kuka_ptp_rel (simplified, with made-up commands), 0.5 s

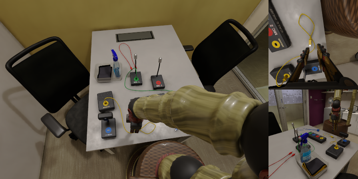R joints -41 -16 32 134 5 28 -55, 245 205 111, 0 6 -100, -100 -2 0, 29. Torso joints 125. Base. Head 3 58. Camera 40 196 852, 53 3 -85, 5 -100 0

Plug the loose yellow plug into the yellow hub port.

PTP_REL {A1 9.68, A2 -4.78, A3 9.19, A4 0.39, A5 22.35, A6 -8.25, A7 -22.38}
